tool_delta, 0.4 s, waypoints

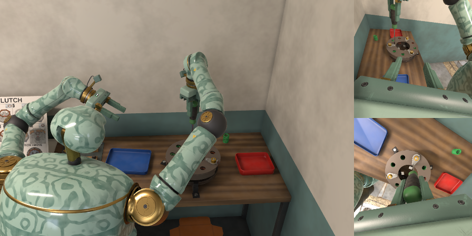R 77 717 1141, 0 100 1, 73 0 69, 29. L -212 705 1100, 88 42 -24, -27 1 -96, 52. Base. Camera 991, 1 55 84, 100 -2 0

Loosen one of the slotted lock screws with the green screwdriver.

R502501501499500600490 L500500500 B500500500
